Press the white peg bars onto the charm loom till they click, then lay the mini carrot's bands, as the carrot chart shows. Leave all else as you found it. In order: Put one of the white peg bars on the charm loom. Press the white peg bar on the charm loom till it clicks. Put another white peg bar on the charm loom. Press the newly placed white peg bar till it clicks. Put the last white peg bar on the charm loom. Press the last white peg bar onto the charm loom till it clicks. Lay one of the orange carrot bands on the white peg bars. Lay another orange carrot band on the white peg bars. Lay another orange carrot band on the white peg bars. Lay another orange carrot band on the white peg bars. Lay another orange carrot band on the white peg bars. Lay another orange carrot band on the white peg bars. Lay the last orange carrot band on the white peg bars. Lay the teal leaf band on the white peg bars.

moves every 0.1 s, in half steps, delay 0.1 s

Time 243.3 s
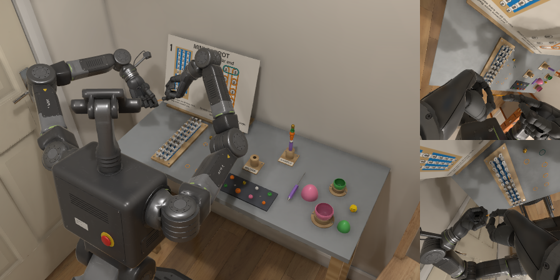C543 R448722558402508519505598484000t533578595i529610621m505540564r490538559l478537554e507734487 L441743558558505419492401489000t518460607i519451607m507455563r490457556l478458551e348704546

R498494493501486498500 L496498501500512500500
R498496491501486498500e493476502 L496498501500512500500
R496496491501488498500e495476503 L497500503500512500500
R498496491501488498500e495476503 L497500503500512500500
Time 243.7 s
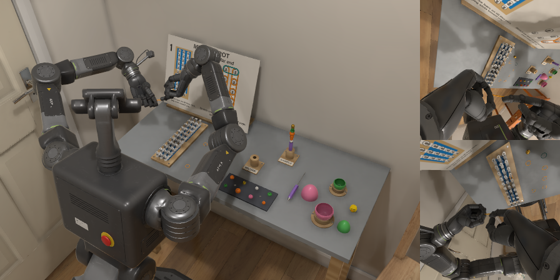C543 R446721557401509510507598484000t533578595i530610621m505540564r490538559l478537554e506729488 L440743559551505414491401489000t518459607i519450607m507455563r490457556l478458551e352704547

R498496493501488498500i499500500e490476506 L497500503500512500500
R498498493499488498500 L496498501500512500500i503512492
R496498493499488498500i498500500e484476506 L498498501502514501500
R496498493501486498500 L498498501502514501500
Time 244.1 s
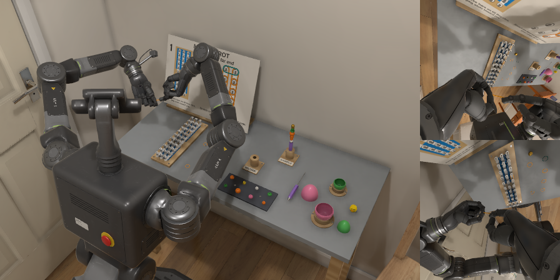C543 R445721556400509502509598485000t533578595i530610621m505540564r490538559l478537554e505726488 L440743559543504410490401490000t518459607i519451607m507455563r490457556l478458551e356704549

R496498493500486500500e484474506 L497498503500512500500
R498500493498490499500 L497498503500508500500
R499498496 L500498500500506500500
Ri501500500
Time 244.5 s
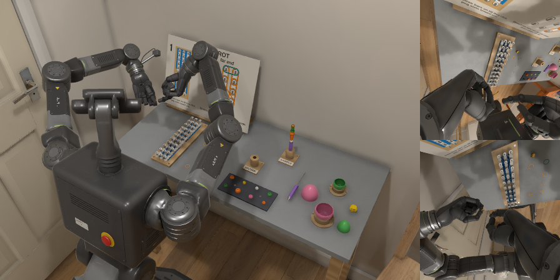C543 R445722555401509494510598485000t533578595i528610621m505540564r490538559l478537554e503722489 L439743560537505407490401491000t518459607i519450608m507455563r490457556l478458551e360704550

hold
hold
hold
R512500493507494496500e502486499
R526502489513488491500e512476493
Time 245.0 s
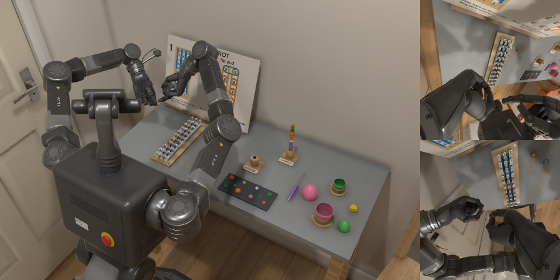C543 R445722555401509494510598485000t533578595i529610621m505540564r490538559l478537554e502722489 L439743560535505407489401491000t518459607i519450608m507455563r490457556l478458551e360704550

R544502483518482486500e520468489 L506498493507504496500
R551506481521478483500e520470487 L511502489513508491500
R556504478524474482500e523464484 L519500484520514487500
R556506478524474480500e523464484 L524502482525518484500
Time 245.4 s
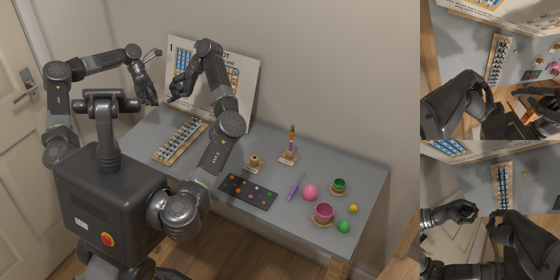C543 R453723552404520483521598500000t533578595i529610621m505540564r490538559l478537554e506717487 L440744559532509406485402486000t518459607i519450608m507455563r490457556l478458551e361704550

R556506478524474480500e527468476 L526502480530522481500
R556506478526474480500e529476479 L527504478530522481500
R556506476526474480500 L525504478530522481500
R556506476524474480500e529484479 L526504480530520481500
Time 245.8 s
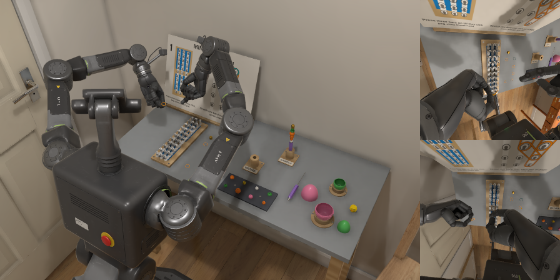C543 R465726548412537471531592521000t533578595i529610621m505540564r490538559l478537554e513710483 L445746556520524405470409470000t518459607i519450608m507455563r490457556l478458551e362703550

R554504476524474480500e530478475 L526502480530520481500
R554504478526474480500e532478474 L525504478530520481500
R554506476526474482500 L525504478528522481500
R554508476524474482500 L525504478528522481500
